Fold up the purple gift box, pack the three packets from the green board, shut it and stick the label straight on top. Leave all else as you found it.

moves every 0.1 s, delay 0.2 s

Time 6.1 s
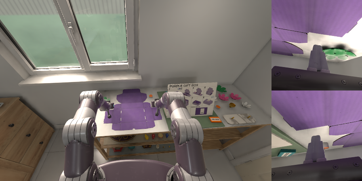C544 R548706411496577564400500493000e552604334 L443706403495577564400500493000e449600331

R500505497 L500505497
R500503498 L500500498
R501502498500499500500
L501500500
R501502491 L501501493
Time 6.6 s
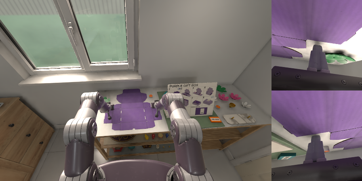C544 R548707411495576565400500492000e552606334 L443708403495577564400500493000e449602332

R502502479 L502501480
R502502468 L502500472
R502501464 L503501468
R502501468 L502501470
R502502473 L502501474
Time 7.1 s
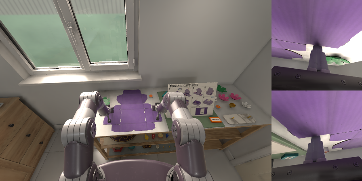C544 R549707399495576565400500492000e552601332 L444708391495576565400500492000e449599330

R502502476 L502501477
R502501476 L502501477
R502501475 L502501477
R502501475 L502501476
R502501476 L501501477
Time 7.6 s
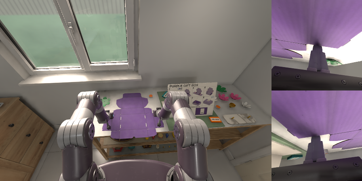C544 R550707387495576565400500492000e553597329 L445708379495576565400500493000e449596327

R502501476 L501501477
R502501476 L502501477
R501501476 L502501478
R501501481 L501501483
L500501491
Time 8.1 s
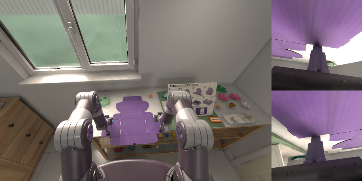C544 R551707377495576565400500492000e554595327 L446708368495576565400500493000e449595325

R500501496
hold
hold
R493485484494498505500 L501491504498502486500
R484471469490496509500 L501480510496504473500
R477471460489495510500 L499475516495505469500
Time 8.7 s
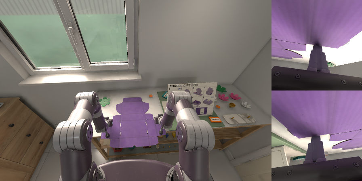C544 R549703370490579560401495490000e554591325 L446706368507577563401514494000e445593324

R472482454489494511500 L499478520495505468500
R470490453489494511500 L501484524495505468500
R468494453488495511500 L503489526495505468500
R467498453488495512500 L504493527495505468500
R466501452489494512500 L504495526496505468500
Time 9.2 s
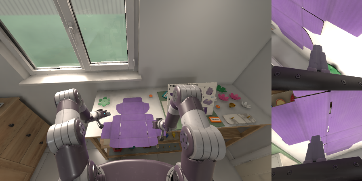C544 R534696346470586541405474485000e553577318 L447697381555563554426567498000e427594325

R464504453489494512500 L504497526496505468500
R463508456488495512500 L504498524496504471500
R462516463488494511500 L502499514498502482500
R464522471489494511500 L501499504
R478520483 L501498500
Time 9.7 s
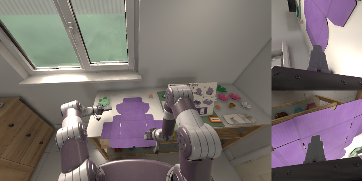C544 R516701324451585521413454484000e544583321 L449696392582535546462592496000e421620329

R493517493498499503500
R500516498 L501498499500500500500
R501516500
R501515502
R500513503
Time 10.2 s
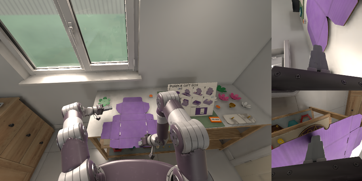C544 R510712321445583514416448484000e540596326 L449696392582534546463593496000e420620329

R500511503
R501508503 L502499500
R501504501 L511499502500502497500
L522499504500503493500
L533499504500506491500
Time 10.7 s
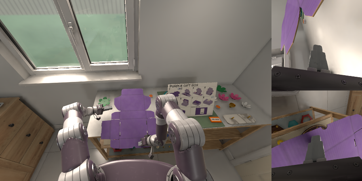C544 R510717322445583514416448484000e541601327 L451696393583533545465594497000e421622329

L539499503499508490500
L541499503499508490500
R501497500 L538499503499508490500
R501481498 L523499501500505494500
R500464499501500499540
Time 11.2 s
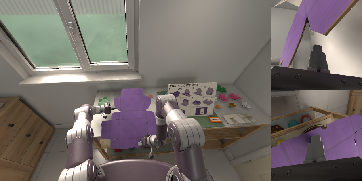C544 R510715322446583514416448484000e540601327 L472696395594517531483599498000e432636332

R497460510506503493540
R495465525511506486540
R494475538513507484540 L500499499500500500500
R494485546513507483540
R494493551513507483522
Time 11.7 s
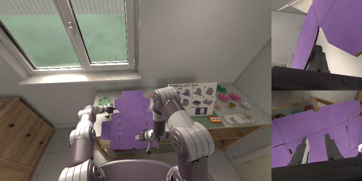C544 R508699332461587530408464484067e531579316 L472696396594516531484599499000e433637332

R494496552513507483500
R494499551514508483500
R495503546513507484500
R498512527508504490500
R500519508
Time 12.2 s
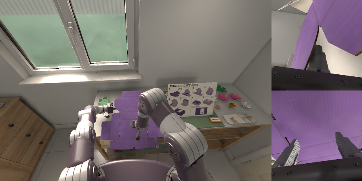C544 R504698361495584555400498493089e518581313 L473696396594516531484599499000e433637332

R501519501
R502518498 L502497497500501499500
R502515497500500499500 L501490491499506498500
R502512497 L501481483499511497500
R502508497 L502474476498514499500
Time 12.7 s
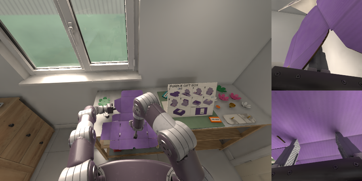C544 R504706362496582557400500494089e515590316 L473694393596514525486599499000e433638332

L503471471497516502500
L503474467497514504500
L503479463498512504500
L503484462498510504500
L503489466498508504500
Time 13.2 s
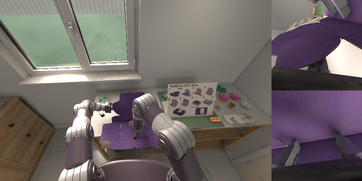C544 R504707362496582557400500494089e514592317 L474681377598518502482598499000e431620334

L502494478499505502500
L501499494
L500504517501498498500
L499509535502493496500
L499516539502490496500
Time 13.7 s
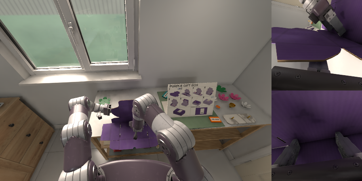C544 R504707362496582557400500494089e514592317 L474680373598520498480598499000e431615334

L499522537502487496500
L500527533503484497500
L500528527503484499500
L500518515501489500500
L500506506
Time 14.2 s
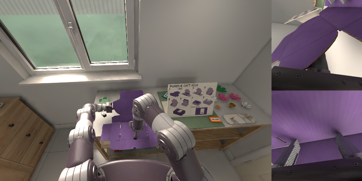C544 R504707362496583556400500494089e515591317 L473693392597514521486599499000e433638332

L500501501
hold
R503502498498501502470
R510494490493506513500
R517485479488511525500e538477503
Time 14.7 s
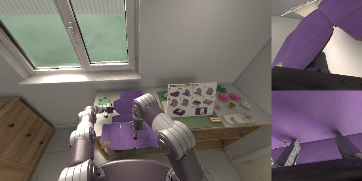C544 R505707361494584554400496495075e515591317 L473695393596514525486599499000e433639331

R520481473486514531500e546477506 Le500501500
R521483470485514532500
R521486468485514532500
R520488467485514532500
R519489467484513533500
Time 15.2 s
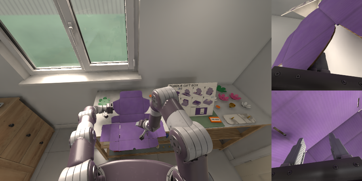C544 R516698347458582538420446527059e539582320 L472695393596514525486599499000e432639331

R519489467484513533500
R520490466485514533500
R520492467485514533500
R520492468485513532500
R520494468489512530500
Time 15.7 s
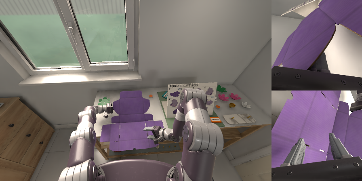C544 R527694329424556533472426561059e573592323 L472695393596514525486599499000e432639331

R516502466507509520500
R511511464525507508510
R505521469533506501500
R500528476534506500500
R496534485534506499500
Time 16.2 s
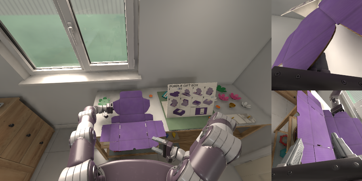C544 R533700312419522554499407536069e606623302 L472695393596514525486599499000e432639331

R491535494532506499500
R481521506519504499500
R474507516
R471502522
R473500521498501499470
